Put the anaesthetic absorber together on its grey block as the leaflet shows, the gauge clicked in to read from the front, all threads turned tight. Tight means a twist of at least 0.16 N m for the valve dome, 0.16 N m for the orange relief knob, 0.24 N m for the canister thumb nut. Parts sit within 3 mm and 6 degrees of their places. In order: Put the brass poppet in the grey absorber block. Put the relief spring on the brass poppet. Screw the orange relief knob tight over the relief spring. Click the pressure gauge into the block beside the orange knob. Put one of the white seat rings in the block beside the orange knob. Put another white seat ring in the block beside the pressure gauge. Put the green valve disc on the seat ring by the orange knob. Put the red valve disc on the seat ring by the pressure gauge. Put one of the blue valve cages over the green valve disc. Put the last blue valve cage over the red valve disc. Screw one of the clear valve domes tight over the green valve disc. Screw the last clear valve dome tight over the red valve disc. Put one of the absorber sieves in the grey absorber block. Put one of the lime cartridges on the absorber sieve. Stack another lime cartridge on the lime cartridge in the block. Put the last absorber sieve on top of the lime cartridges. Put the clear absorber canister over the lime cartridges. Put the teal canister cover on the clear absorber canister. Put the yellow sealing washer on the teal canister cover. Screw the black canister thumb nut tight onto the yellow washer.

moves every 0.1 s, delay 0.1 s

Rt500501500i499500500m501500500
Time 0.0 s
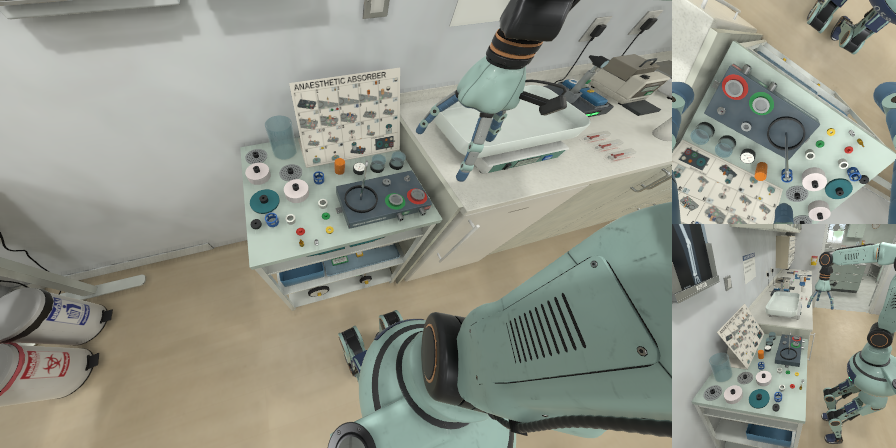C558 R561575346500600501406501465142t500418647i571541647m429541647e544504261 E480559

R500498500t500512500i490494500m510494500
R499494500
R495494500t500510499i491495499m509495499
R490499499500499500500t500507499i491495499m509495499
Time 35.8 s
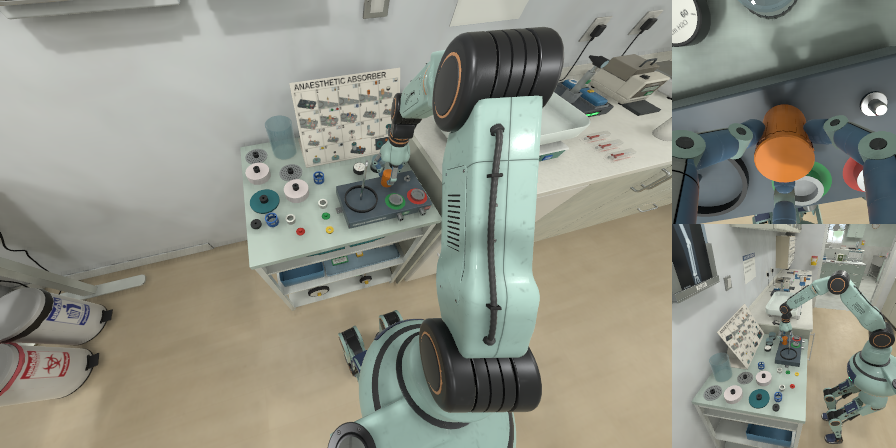C558 R547649395500600500576500435034t500475645i522513645m479513646e546536324 E480559

R500499501500553499500
R500499500500550500500t500522489i472484483m527483482
R500499500500531500500t500508497i489494496m510493496
R500499501500511500500t500499500i500501500m499500500
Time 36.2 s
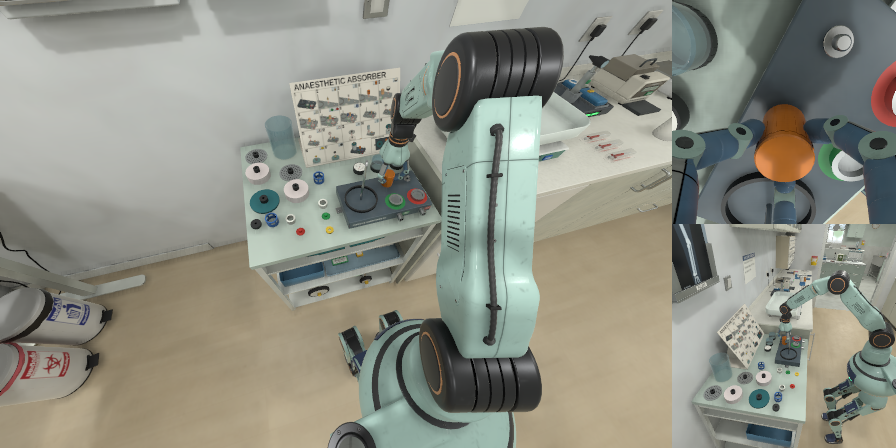C558 R547649395500600500519500402035t500475646i522513646m478513646e545536324 E480559

Rt500497500i502501500m498501500
R500499500t500495500i503502500m496502500
Rt500493500i505502500m494503500
Rt500495501i505502500
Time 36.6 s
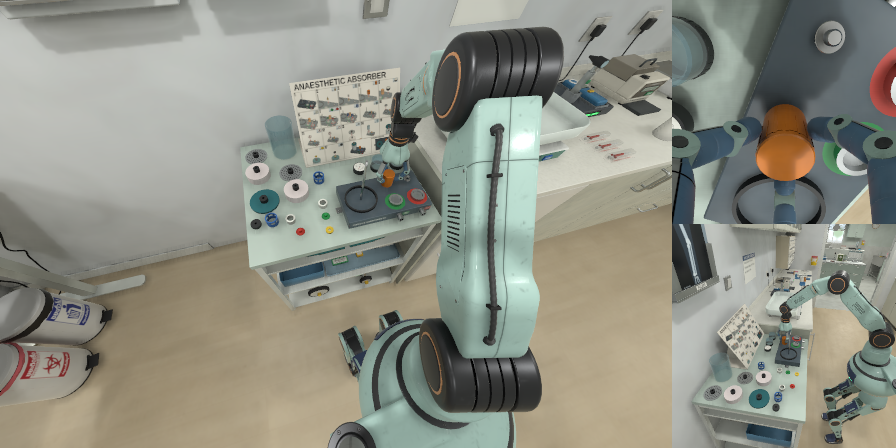C558 R547649395500600500518500402045t500469646i526516646m474516646e545536324 E480559

Ri503501500m497501500
hold
hold
R500500500500478500500
R500499500500455500500
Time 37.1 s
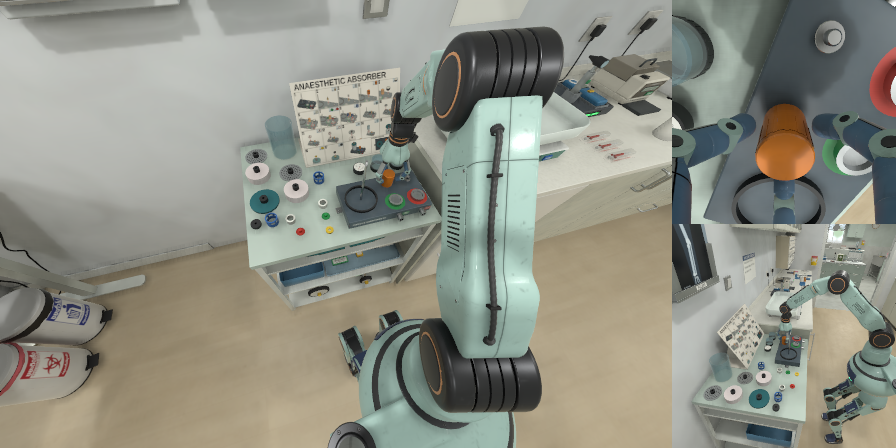C558 R547649395500600500522500402051t500467647i529517646m471517646e545536324 E480559

R500499500500446501500
R500499500500447501500
R501499500500447500500
R500500500500447500500
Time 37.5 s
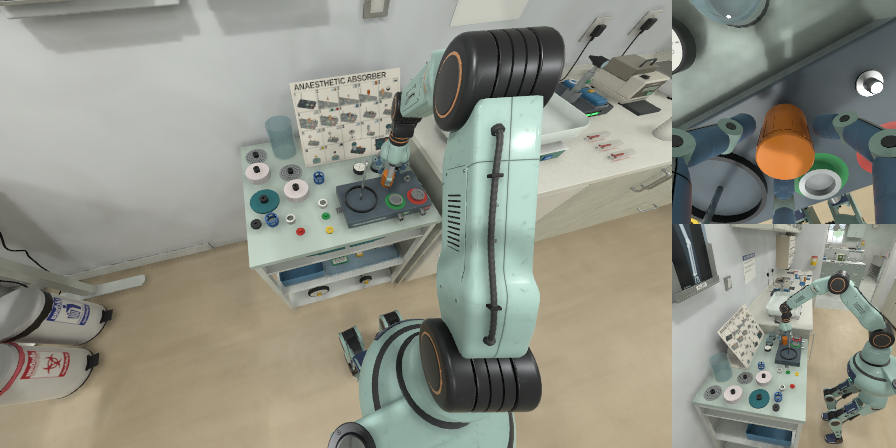C558 R547648395500600500586500448051t500467647i529517646m471517646e545536324 E480559

R500500500500447500500
R500500500500447501500
R500500500500447501500
R500500500500447500500
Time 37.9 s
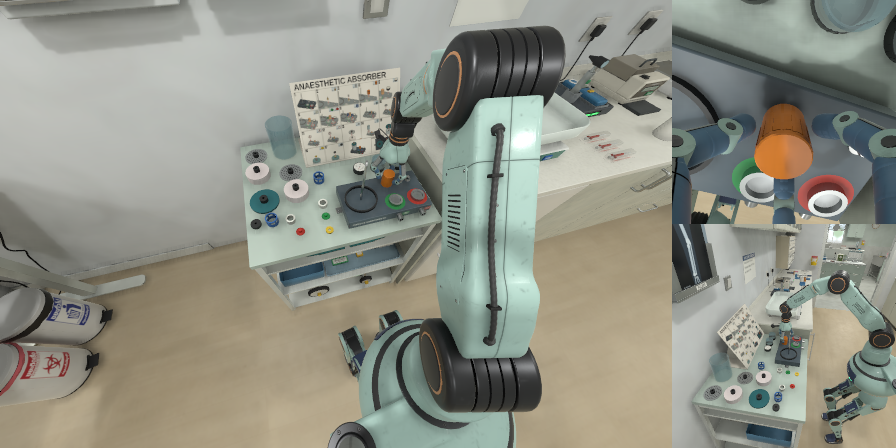C558 R547648395500600500596500527051t500467647i529517646m471517646e546536324 E480559

R500500500500447500500
R500500500500447501500
R500500500500447501500
R500500500500446500500
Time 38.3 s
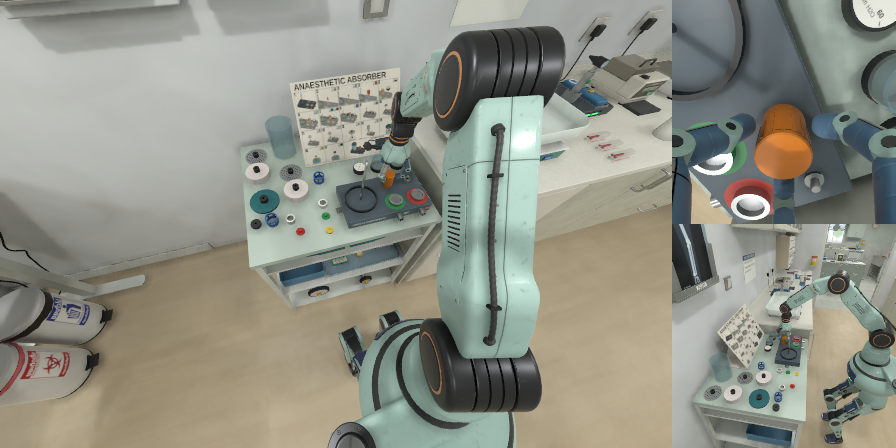C558 R547648395500600500547500588051t500467647i529517646m471517646e546536324 E480559

R500500500500446500500
R500500500500447500500
R500500500500446500500
R500500500500447500500
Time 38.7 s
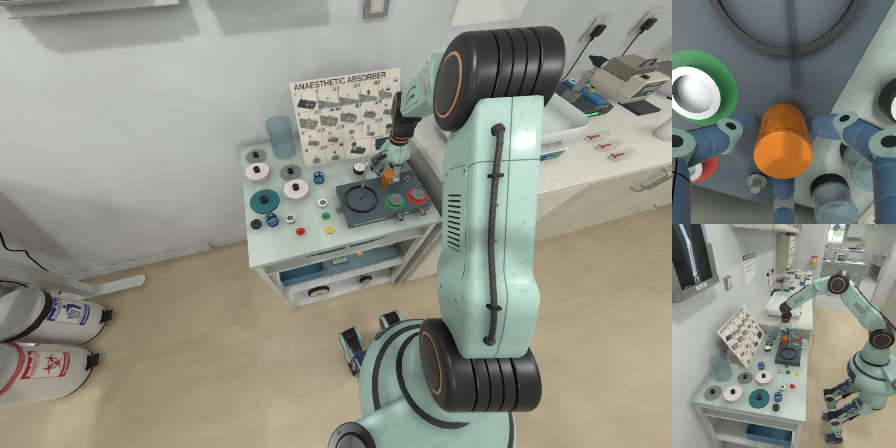C558 R547648395500600500467500594051t500467647i529517646m471517646e545536324 E480559

R500500500500448501500
R500501500500447501500
R500501500500447500500
R500501500500450500500t500505500i496498500m504498500
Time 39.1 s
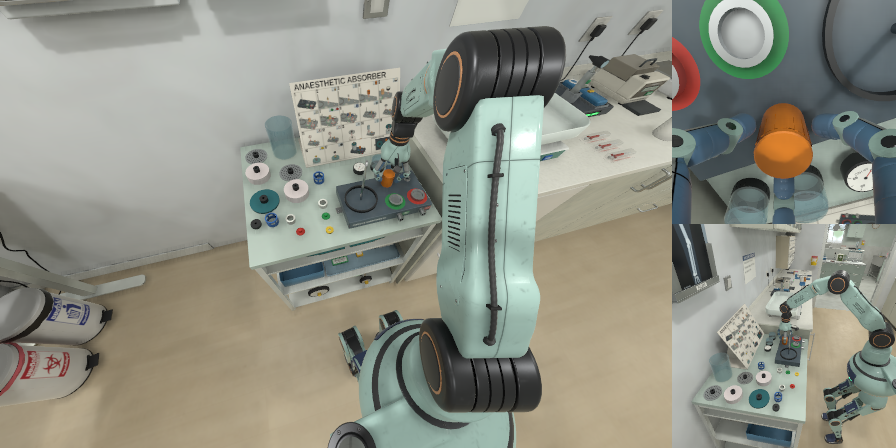C558 R547649395500600500409500541051t500467647i529517646m471517646e546536324 E480559

R500501500500469500500
R500501500500489500500t500505500m504498500
R500500500t500505500i496498500m504498500
Rt500505500i496498500m504498500
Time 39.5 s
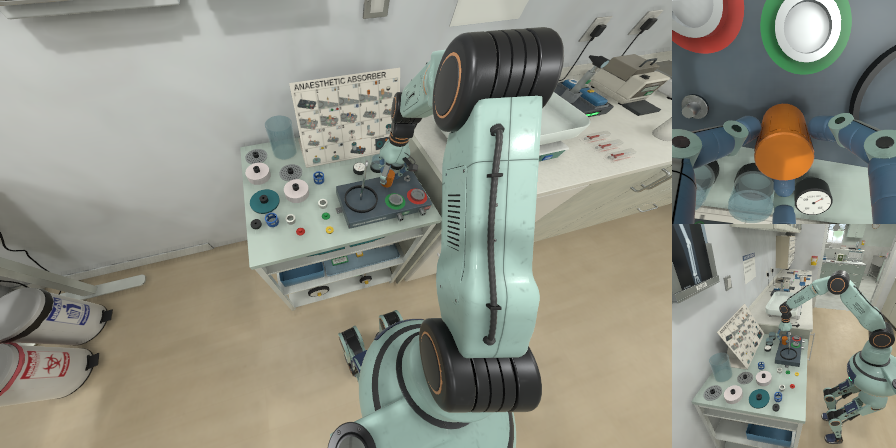C558 R547649395500600500400500504041t500472647i525515646m475515646e546536324 E480559

Rt500500499i496498500m504498500
Rt500506498i494496498m506496498
Rt500519492i479487489m521487489
Rt500530485i467481478m533481478
Rt500532482i464479473m536479473
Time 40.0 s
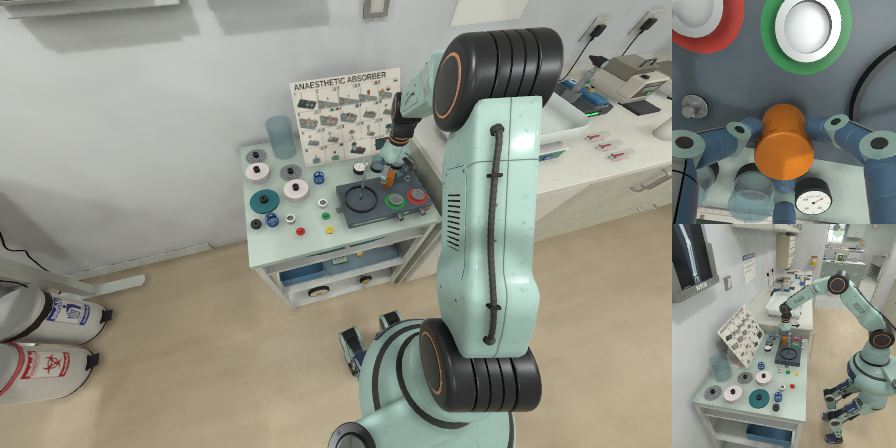C558 R547649395500600500400500504035t500474646i523513646m478513646e546536324 E480559

R500500500500504500500i464479474m535479474
R500499500500523500500
R499499500500543500500t500530483
R499499500500551499500
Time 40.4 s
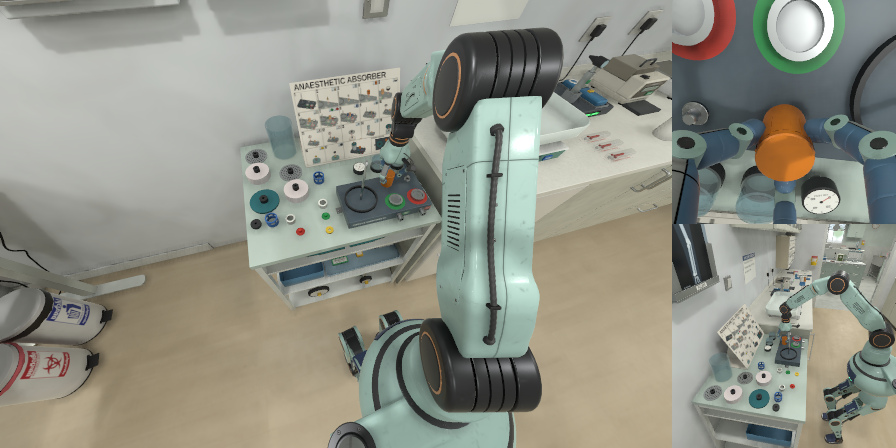C558 R547649395500600500404500528034t500475646i522513646m479513646e546536324 E480559

R499499500500553499500
R499499500500553500500
R500499500500554500500
R500499500500554500500
